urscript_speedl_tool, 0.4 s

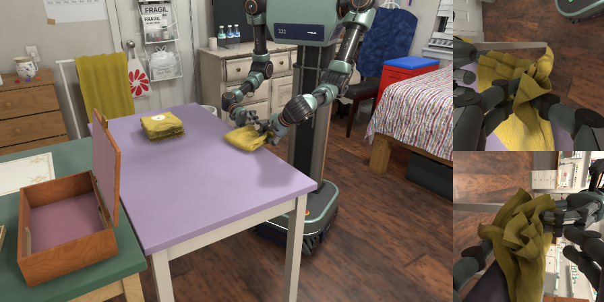R 91 545 1222, 41 26 -88, 15 -96 -21, 78, tips 0 -48 145, 12 47 147, -12 47 146. L 135 540 1154, -40 71 58, 40 71 -58, 0, tips 0 7 142, 12 -10 145, -12 -10 145. Base. Camera 563, -1 46 89, 100 3 0

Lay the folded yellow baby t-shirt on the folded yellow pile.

speedl(in_tool([-0.001, 0.004, -0.004, -0.03, 0.01, 0.01]), a=5) # right
rq_move(137) # right
set_thumb([0.000, 0.023, 0.000]) # right
set_index([0.000, -0.018, 0.000]) # right
set_middle([0.000, -0.019, 0.000]) # right
speedl(in_tool([0.000, 0.000, 0.000, 0.00, 0.00, 0.00]), a=5) # left
rq_move(255) # left
set_thumb([0.000, 0.000, 0.000]) # left
set_index([0.000, 0.000, 0.000]) # left
set_middle([0.000, 0.000, 0.000]) # left
set_base([0.000, 0.000, 0.000])
